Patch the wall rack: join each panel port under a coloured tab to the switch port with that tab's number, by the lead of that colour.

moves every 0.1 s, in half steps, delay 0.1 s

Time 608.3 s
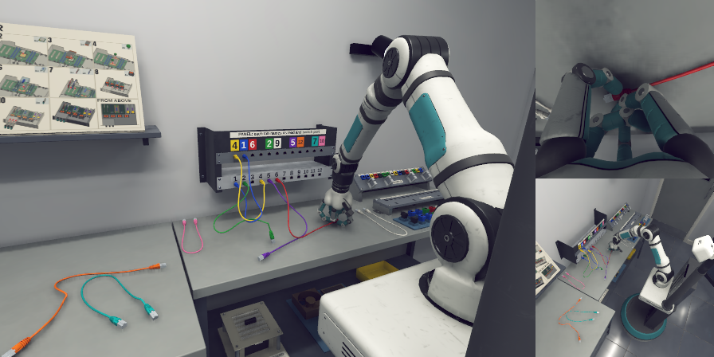C516 R566613494500596527429481568022t500481633i486505615m511516633r489515633l520507590e576484402

R491498508
R490498510
R490498510
R494498506
hold
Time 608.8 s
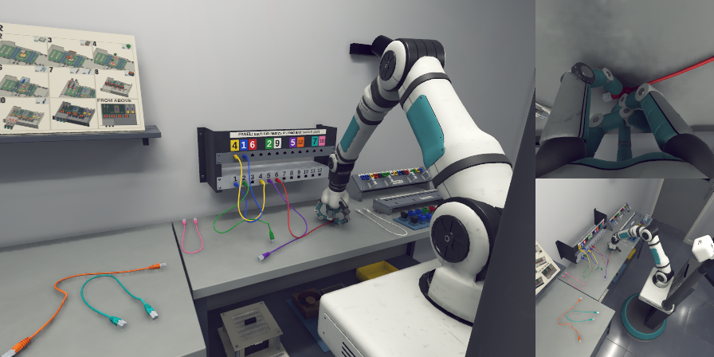C516 R564613496500596527429481568022t500481633i486505615m511516633r489515633l520507590e574485403

hold
Rt500503504m496494501r505494501
Rt500510507m495493501r505493501
Rt500516500m495493501r505493501
Rt500522489m494492498r506492498
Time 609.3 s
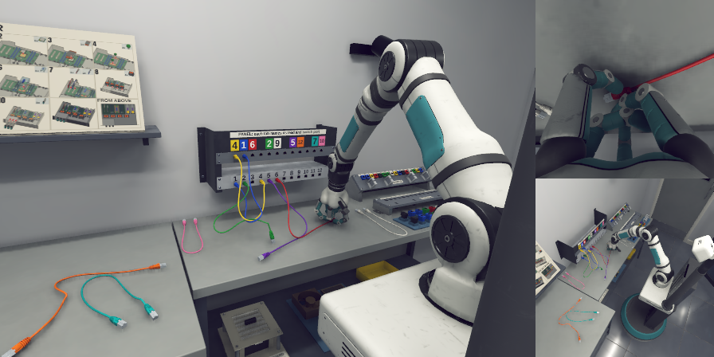C516 R563613496500596527429481568017t500483635i486505615m510513634r490513634l520507590e574485403

Rt500525481m494491496r506491497
Rt500525480m493491495r505489496
Rt500522481r503487494
Rt500520482m492490493r502484493
Rr502483492
